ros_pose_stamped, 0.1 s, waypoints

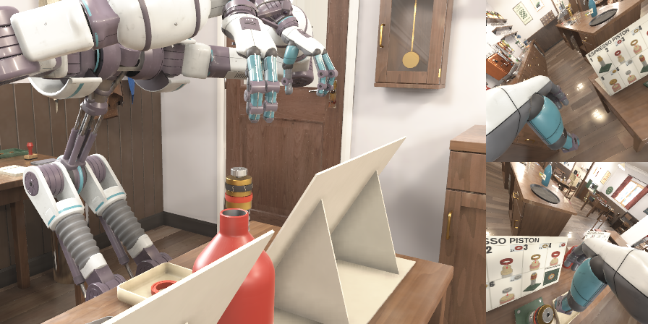R 732 -273 329, 0 0 -100, 67 -74 -1, 75, tips 22 10 153, 34 106 155, 9 106 154. L 608 180 341, 0 0 -100, -100 1 0, 75, tips 22 -10 153, 30 -106 155, 6 -106 154. Base. Camera 1177 -997 408, -53 82 -20, 84 55 1
right_pose: {position: {x: 0.7322, y: -0.2730, z: 0.3288}, orientation: {x: -0.933, y: -0.361, z: 0.001, w: 0.002}}
right_gripper: {position: 0.0753}
right_thumb: {thumb_x: 0.0216, thumb_y: 0.0099, thumb_z: 0.1532}
right_index: {index_x: 0.0335, index_y: 0.1056, index_z: 0.1548}
right_middle: {middle_x: 0.0088, middle_y: 0.1056, middle_z: 0.1545}
left_pose: {position: {x: 0.6078, y: 0.1796, z: 0.3414}, orientation: {x: -0.705, y: 0.709, z: -0.001, w: 0.001}}
left_gripper: {position: 0.0754}
left_thumb: {thumb_x: 0.0218, thumb_y: -0.0100, thumb_z: 0.1532}
left_index: {index_x: 0.0297, index_y: -0.1057, index_z: 0.1549}
left_middle: {middle_x: 0.0060, middle_y: -0.1059, middle_z: 0.1545}
base: {forward: 0.0000, left: 0.0000, turn_left: 0.000}

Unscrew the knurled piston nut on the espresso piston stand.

right_pose: {position: {x: 0.7267, y: -0.2719, z: 0.3288}, orientation: {x: -0.973, y: -0.229, z: 0.007, w: 0.003}}
right_gripper: {position: 0.0499}
right_thumb: {thumb_x: 0.0215, thumb_y: 0.0232, thumb_z: 0.1532}
right_index: {index_x: 0.0335, index_y: 0.0919, index_z: 0.1548}
right_middle: {middle_x: 0.0088, middle_y: 0.0910, middle_z: 0.1545}
left_pose: {position: {x: 0.5994, y: 0.1741, z: 0.3214}, orientation: {x: -0.707, y: 0.707, z: 0.000, w: 0.000}}
left_gripper: {position: 0.0672}
left_thumb: {thumb_x: 0.0218, thumb_y: -0.0122, thumb_z: 0.1532}
left_index: {index_x: 0.0297, index_y: -0.1025, index_z: 0.1539}
left_middle: {middle_x: 0.0060, middle_y: -0.1014, middle_z: 0.1545}
base: {forward: -0.0005, left: -0.0001, turn_left: 0.000}
